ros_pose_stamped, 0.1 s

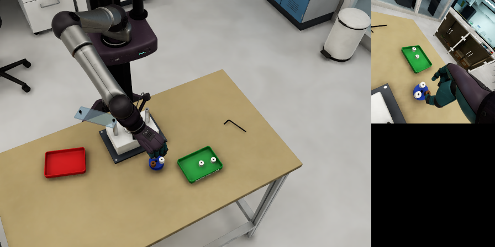R 673 -60 112, -4 5 -100, 83 56 0, 26, tips 15 19 125, 15 76 126, 6 44 74, -10 40 66, -22 39 60. Base. Camera 1347 -325 1255, -52 29 -80, 43 90 5
pose: {position: {x: 0.6725, y: -0.0602, z: 0.1119}, orientation: {x: -0.469, y: -0.882, z: -0.014, w: 0.030}}
gripper: {position: 0.0263}
thumb: {thumb_x: 0.0150, thumb_y: 0.0185, thumb_z: 0.1245}
index: {index_x: 0.0154, index_y: 0.0758, index_z: 0.1257}
middle: {middle_x: 0.0064, middle_y: 0.0438, middle_z: 0.0738}
ring: {ring_x: -0.0102, ring_y: 0.0401, ring_z: 0.0659}
little: {little_x: -0.0217, little_y: 0.0391, little_z: 0.0596}
base: {forward: 0.0000, left: 0.0000, turn_left: 0.000}

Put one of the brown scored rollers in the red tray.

pose: {position: {x: 0.6573, y: -0.0624, z: 0.1602}, orientation: {x: -0.629, y: -0.777, z: -0.017, w: 0.031}}
gripper: {position: 0.0203}
thumb: {thumb_x: 0.0150, thumb_y: 0.0205, thumb_z: 0.1245}
index: {index_x: 0.0154, index_y: 0.0698, index_z: 0.1257}
middle: {middle_x: 0.0064, middle_y: 0.0438, middle_z: 0.0739}
ring: {ring_x: -0.0103, ring_y: 0.0400, ring_z: 0.0659}
little: {little_x: -0.0210, little_y: 0.0391, little_z: 0.0589}
base: {forward: 0.0000, left: 0.0001, turn_left: 0.000}
